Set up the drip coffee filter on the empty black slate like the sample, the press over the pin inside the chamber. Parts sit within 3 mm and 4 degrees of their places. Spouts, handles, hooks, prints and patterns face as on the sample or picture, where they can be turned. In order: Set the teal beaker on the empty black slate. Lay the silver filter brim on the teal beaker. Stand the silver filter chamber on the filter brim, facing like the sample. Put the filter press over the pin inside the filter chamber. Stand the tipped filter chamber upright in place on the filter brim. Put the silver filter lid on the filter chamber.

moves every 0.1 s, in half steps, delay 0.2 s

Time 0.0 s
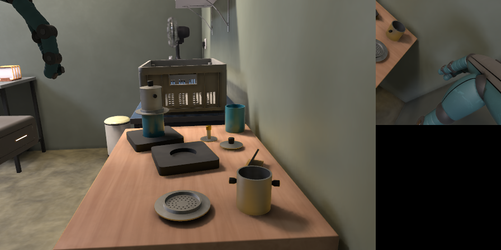C517 R455504326500600500600500491081t513490603i518589604m503590605e380439384

hold
B505502505
B517506519
B532511535
B543515545
B545516547
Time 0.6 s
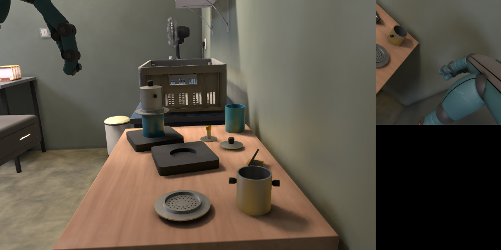C517 R465504333500600500600500497081t513490603i518589604m503590605e387439387

B539513542
B526509528
B510504512
hold
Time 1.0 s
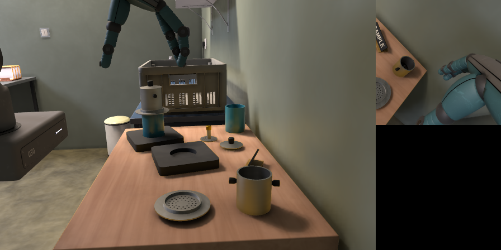C517 R489504353500600500600500509081t513490603i518589604m503590605e404439396

hold
hold
hold
hold
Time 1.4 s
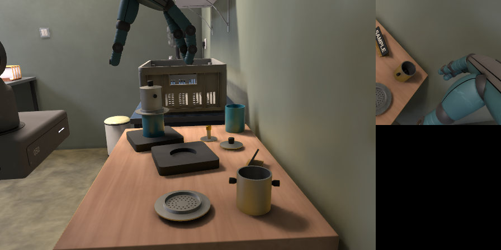C517 R488504353500600500600500509081t513490603i518589604m503590605e404439397

hold
R508506520500498500500t500504501i500497501m500496500
R518512544500496500500i500495501m500495500
R530522580500492500500t500504501m500495500
R539528604500490500500t500505501m500499500
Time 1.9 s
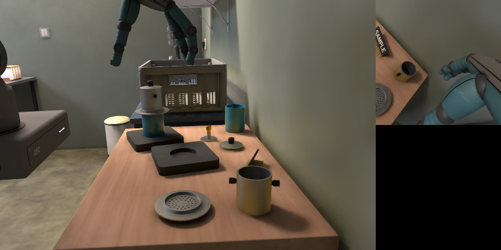C517 R489504354500600500600500509081t513491604i518588605m503588605e404439397

R546534623500490500500t500512501i500495501m500498500
R550536633500488500500t500503500i500499500m500499500
R550536635500488500500t500506501i500495501m500497500
R551536637500488500500t500494499i500502499m500499500
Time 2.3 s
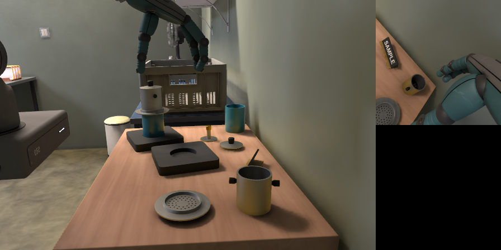C517 R495509371500600500599500514071t513500605i518582606m503584605e404439400

R550536635500488500500
R548536637500488500500t500495499
R548536637501488499500i500501500
R551536637501488499500
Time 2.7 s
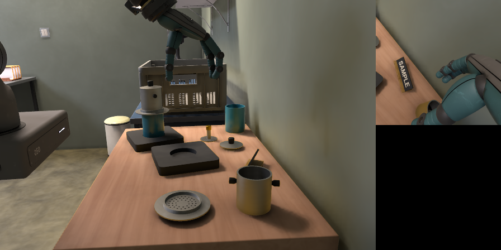C517 R503515393500600500598500521073t513497605i518583605m503583605e408440403

R551536637501488499500
R551536637500488500500
R548538637500486500500
R550538635500486500500
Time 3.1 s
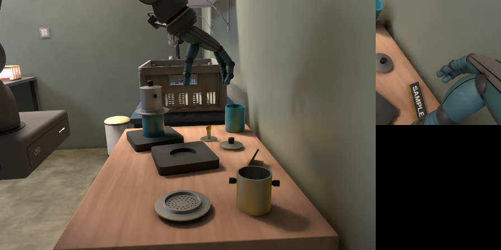C517 R511521415500600500596500527075t513496604i518583605m503583605e416443409

R550538635501488499500
R550536635501488499500
R550536635501488499500
R550536635501488499500
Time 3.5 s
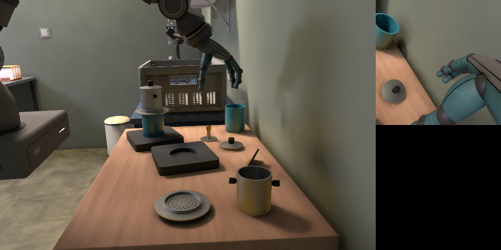C517 R519527437499600500594501534075t513496604i518583605m503583605e425450417

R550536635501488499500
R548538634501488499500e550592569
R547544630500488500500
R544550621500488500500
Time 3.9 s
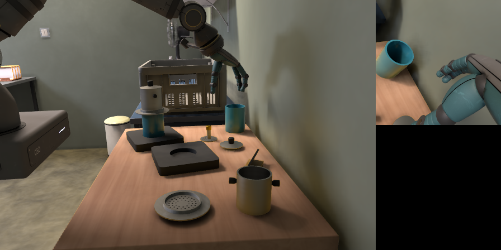C517 R527533459500600500591501541075t513496604i518583605m503583605e434462428

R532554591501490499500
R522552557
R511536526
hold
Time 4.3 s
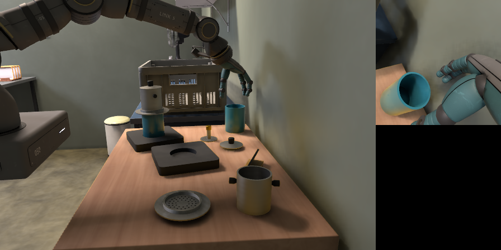C517 R534541477499600499589501546075t513496604i518583605m503583605e441479435

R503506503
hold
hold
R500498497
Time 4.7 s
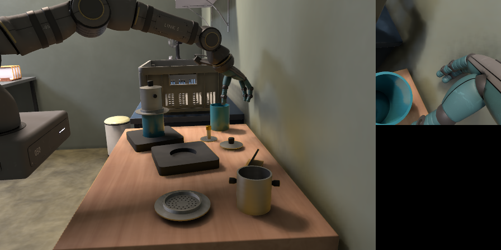C517 R535545480500600500588500547075t513496604i518583605m503583605e442482436

hold
R499496499
R490486504
R477474511500498500500
R453474523500490500500
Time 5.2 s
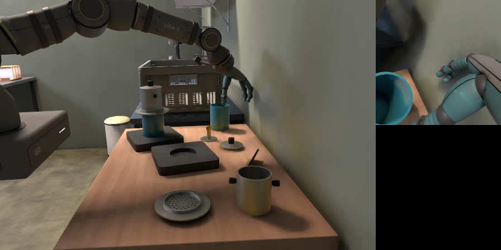C517 R534544480500600500588500547075t513496604i518583605m503583605e441481436

R433484534500482500500
R439506531
R454522525
R477522511
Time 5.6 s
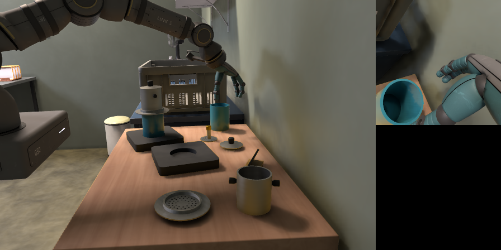C517 R526542484500600500585500553075t513496604i518583605m503583605e436473437

hold
R497504500500498500500
hold
hold
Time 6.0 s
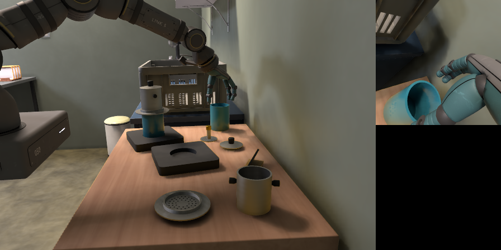C517 R523544486500600500584500554075t513496604i518583605m503583605e435472438

hold
R499514496
R497528497
R497540497
R499540499
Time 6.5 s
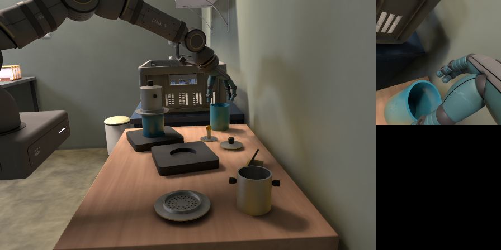C517 R523546486500600500584500554075t513496604i518583605m503583605e436473437

R500530497
hold
hold
Rt500503500i500497500m500497500
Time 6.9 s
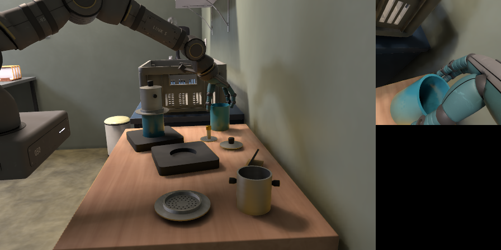C517 R523552486500600500584500554075t513496604i518583605m503583605e437475438

Rt500505500i500495500m500495500
Rt500505500m500495500
Rt500505500i500496500m500495500
Rt500505500i500495500m500495500
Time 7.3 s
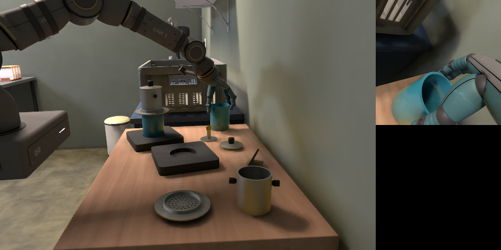C517 R523552486500600500584500554068t513499605i518579605m504580605e437475438

Rt500505500m500495500
Rt500502500i500495500m500495500
Rt500501500i500501500m499500500
Rt500506500i500497500m500499500
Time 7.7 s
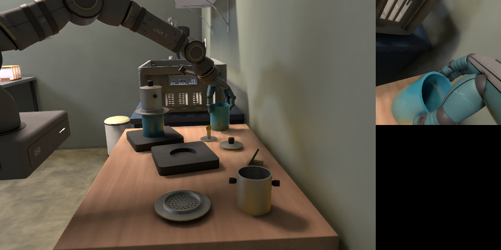C517 R523552486500600500584500554059t513503604i518574605m504574605e437475438

Rt500512500i500494500m500497500
Rt500516500i500491500m501495500
hold
Rt500515499i499490500m500494499
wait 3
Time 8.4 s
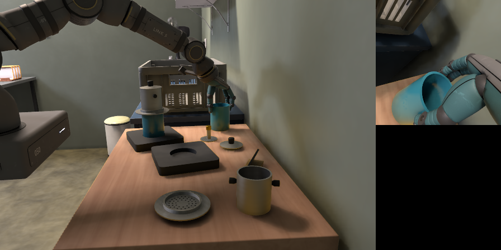C517 R523552486500600500584500554056t513505605i518574605m503574605e437475438

hold
R500496497
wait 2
R499476496
R497454491
R488430470
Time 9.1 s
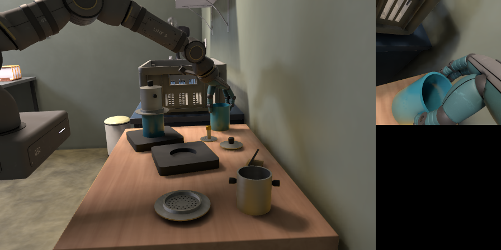C517 R523552485500600500584500554056t513505604i517573605m503574605e437475438

R477418444500502500500
R463426413500508500500
R454444392499514501500
R447468379499518501500
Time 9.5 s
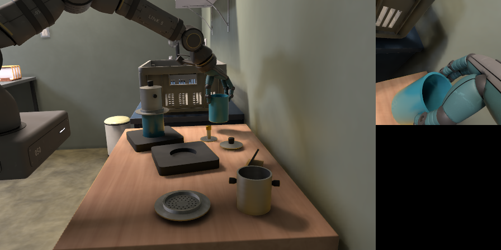C517 R520541478500600500585500553056t513505604i517573605m503574605e432464433

R443484372499518501500
R443494369499516501500
R443498369499514501500
R443500369499514501500
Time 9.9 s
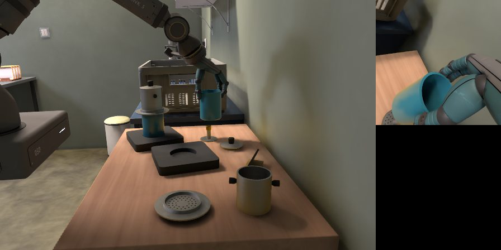C517 R512537459500600500589500545056t513505604i517573605m503574605e424452423

R443500369500516500500
R443500369500516500500
R446502372500518503500
R449512380500514503500
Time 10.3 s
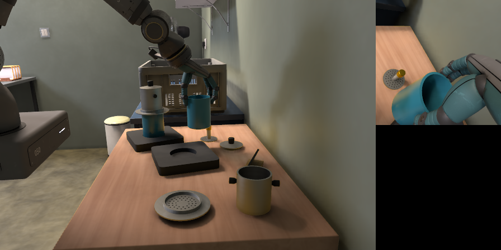C517 R503537438500600500593500537056t513505604i517573605m503574605e417444412

R457524397499510501500
R469534427
R482536459
R490526481
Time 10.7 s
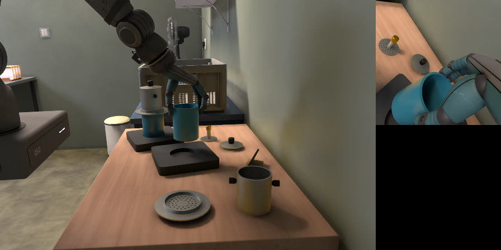C517 R495540421500600500595500531056t513505604i517573605m503574605e413442404

R497514494
hold
hold
hold
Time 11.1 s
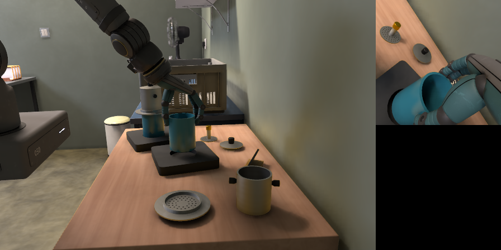C517 R494544419500600499595500531056t513505604i517573605m503574605e414443401

hold
hold
hold
R500500500
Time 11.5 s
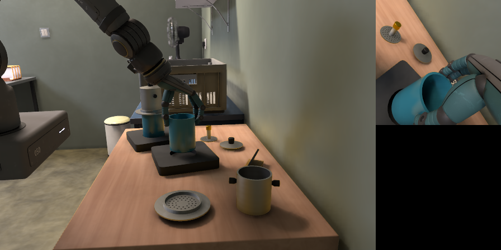C517 R494544419500600499595500531056t513505604i517573605m503574605e414443401

hold
hold
hold
R500502500
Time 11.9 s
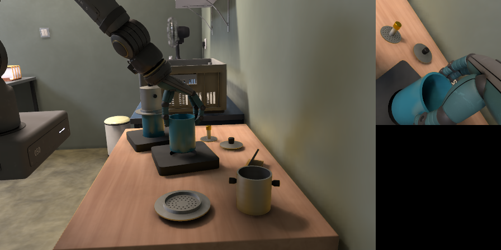C517 R494544419500600499595500531056t513505604i517573605m503574605e415443401

R500504500501500499500
R501508499
R500510497
R499512499
R499514499
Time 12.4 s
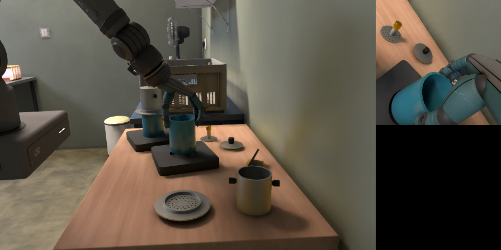C517 R495546419500600500595500531056t513505604i517573605m503574605e416443399

R500518500
R501518499
R501512499
hold
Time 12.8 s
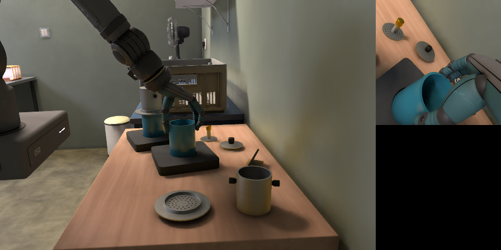C517 R494549419500600500595500531056t513505604i517573605m503574605e418445395

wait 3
R500502500t500508500i500495500m500497500
Rt501500500i500499500m500499500
Rt500499500i500501500m500501500
Rt500499500i500502500m500502500
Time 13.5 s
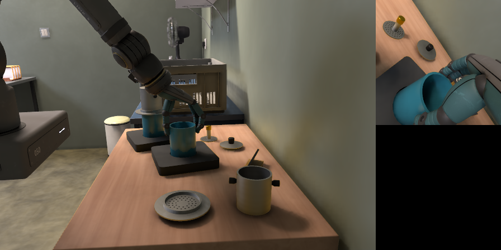C517 R495549419500600500595500531057t513504604i517574605m503574605e419446394

Rt500498500i500502500m500503500
Rt500498500i500503500m500503500
Rt500494500i500506500m500506500
Rt500495500
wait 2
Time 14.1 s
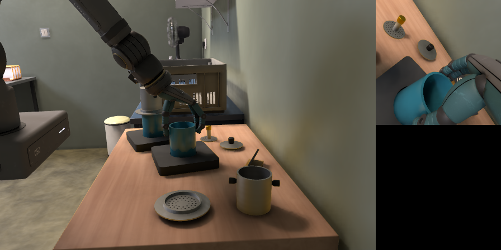C517 R495550419500600500595500531068t513499604i518579606m503579605e419446394

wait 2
R499478499
R502454493501502501500t500498500i500503500m501503500
R504442463501506501500t500493499i500507499m501508500
R506446428500512503500i500507499
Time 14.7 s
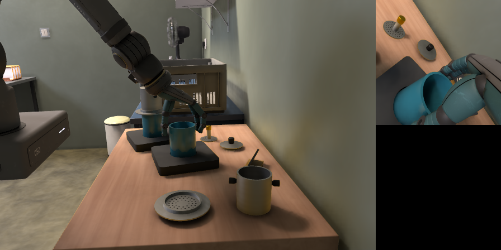C517 R494548419500600500595500531073t512496604i518581605m503582605e417444397

R508472390500520506500m500505500
R508500367498526507500
R508520356498528507500
R507530352498528507500
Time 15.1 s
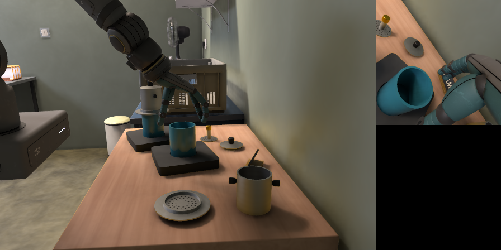C517 R495541408498600500597502524081t512490603i518589604m504589605e413442399

R509532350497530508500
R507538354498530510500
R508550364498528507500
R507562380500522506500
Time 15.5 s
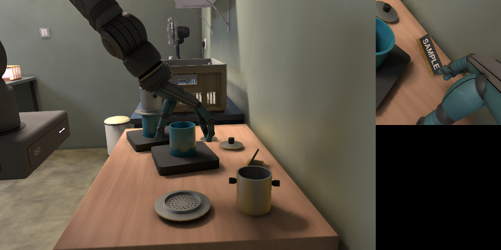C517 R497546384494600500599506508081t512489603i518589604m504589605e418445393

R505568412
R502564448499506501500
R502544476
hold
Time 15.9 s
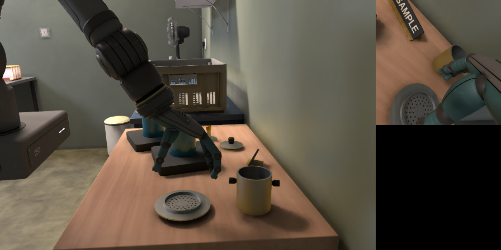C517 R498555366491600501600509497081t512489603i518589604m504589605e425452385

hold
R500502500
hold
hold
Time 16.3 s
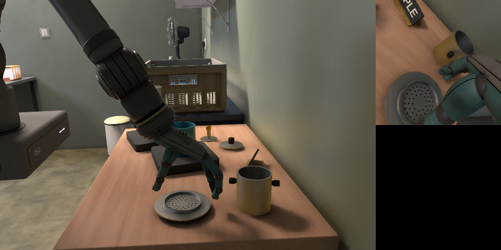C517 R498560364491600500599509496081t512489603i518589604m504589605e426454382

R501512501
R501524501
R501534501
R501534499
R500524500
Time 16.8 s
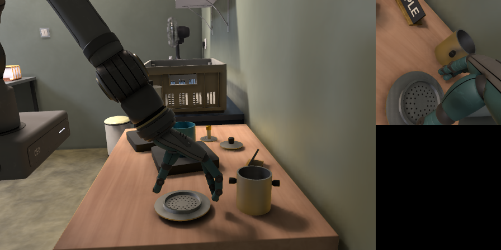C517 R498562364491600500599509496081t512489603i518589604m504589605e427455380

R500514500
hold
Rt500502501i500497501m500497500
Rt500505501i500495501m500495500
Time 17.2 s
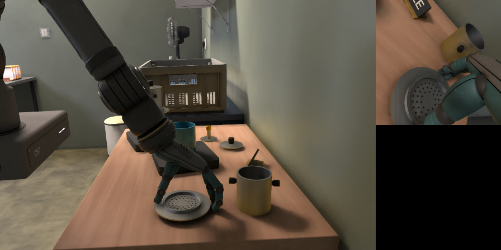C517 R498566364491600500600509496081t512489603i518589604m504589605e427457378

hold
Rt500505501i500495500m500495500
Rt501500500i500500501m500495500
Rm500495500
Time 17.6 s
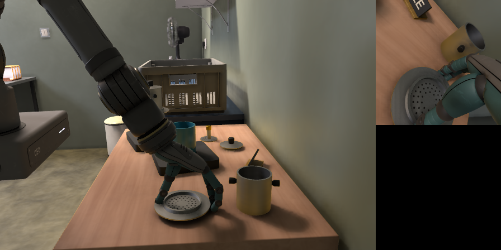C517 R498566364491600500600509496081t512492603i518585605m503586605e427457378

Rt500500501i500498501m500499500
Rt500506502i500494501
Rt499511503i500492501m500499500
Rt499512503i500493501m500498501
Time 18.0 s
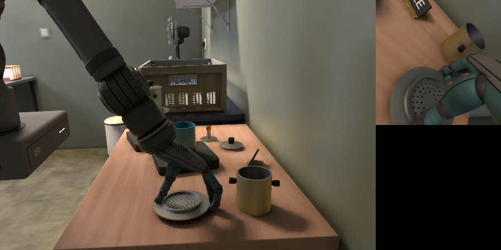C517 R498566364491600500600509496081t513491604i518585605m503583605e427457378

Ri500492501m500496501
Rm500496500
hold
Rt501510502
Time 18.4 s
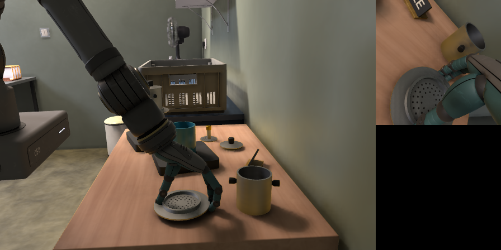C517 R498566364491600500600509496077t512493604i518583605m503582606e427457378

hold
hold
hold
R501482501
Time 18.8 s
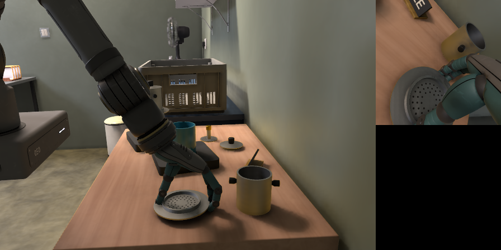C517 R498566364491600500599509496077t512492604i518582605m503581605e427457378

R500460506
R501436527
R499420551
R500420581501494501500
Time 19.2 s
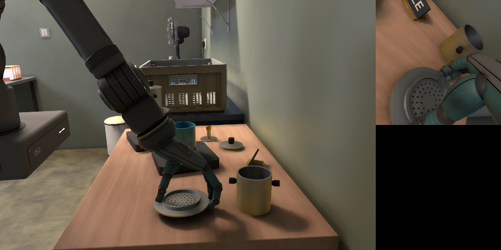C517 R498562365491600500600509496077t512492604i518582605m503581605e426454382

R499426600500490503500
R499438615500486503500
R499444620500486503500
R500450622500488503500
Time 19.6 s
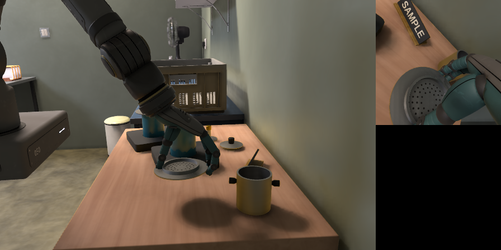C517 R498550377490600500600510500077t512492604i518582605m503581605e421447395

R499452623501488504500
R499452623501488504500
R499456623501488504500
R499470617501488501500
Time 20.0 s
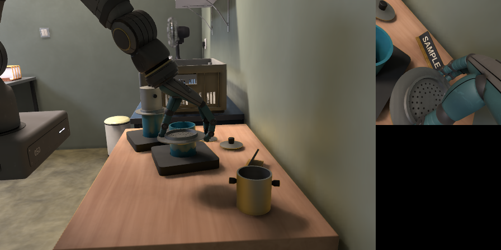C517 R497542397489599499599511507077t512492604i518582605m503581605e416443405

R499486603
R500506572501494501500
R499520540
R500520517
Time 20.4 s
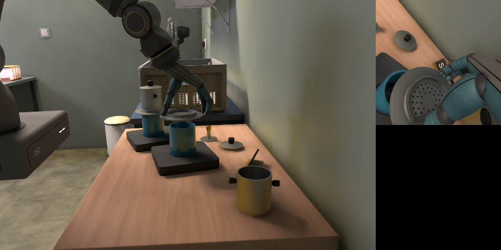C517 R497538415488599499598512513077t512492604i518582605m503581605e414443410

hold
hold
hold
hold
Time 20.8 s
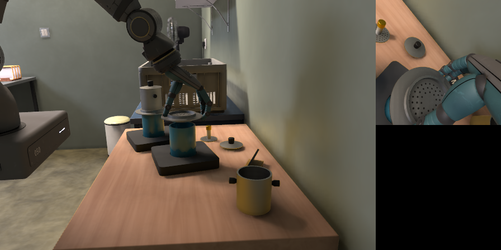C517 R497540419487599499598513514077t512492604i518582605m503581605e415443411

R500504497501500499500
R500506497504500499500
R500510497
R501512499506500500500
R501516499
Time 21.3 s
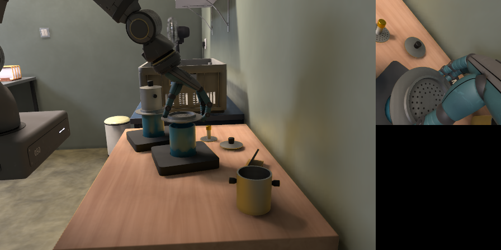C517 R497541419487599500598512514077t512492604i518582605m503581605e415443410

R501518499
R500518500
R500514500
R501510501
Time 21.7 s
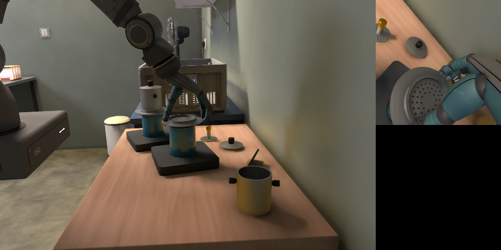C517 R497544419487599502598512514077t512492604i518582605m503581605e417444409

hold
hold
hold
Rt500507502i499494501m500499501
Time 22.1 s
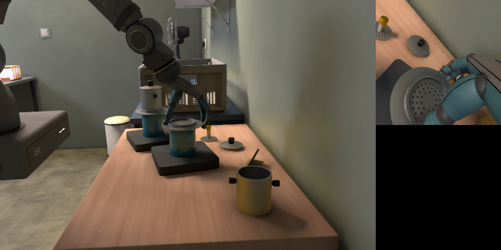C517 R497545419487599502598512514077t512492604i518582605m503581605e418445409

Rt500502500i500498500m500499500
Rt500499500i500501500m500501500
Ri500502500
Rt500499500i500502500m500503500
Rt500499500i500502500m500503500
Rt500498499i500505499m500507500
Ri500504499m500506500
Rt501499500
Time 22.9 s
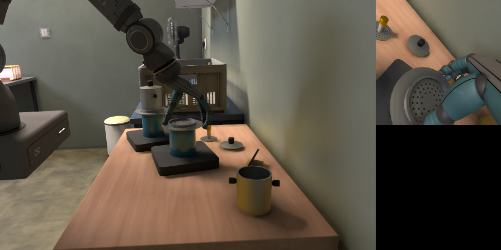C517 R497545419487599502598512514081t512489603i518587605m503585605e418445409

hold
Rt500501501
hold
hold
hold
